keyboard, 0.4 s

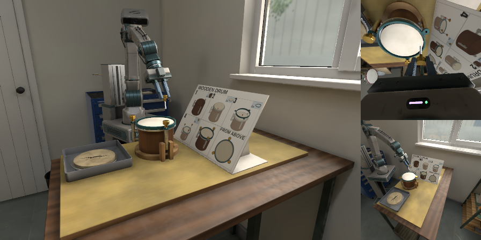R -70 140 893, 33 87 -36, 81 -6 59, 24. Base. Camera 1252, 0 27 96, 100 0 0

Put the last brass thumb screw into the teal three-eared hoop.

> d10 f28 w26 k2 q5 j3 x12
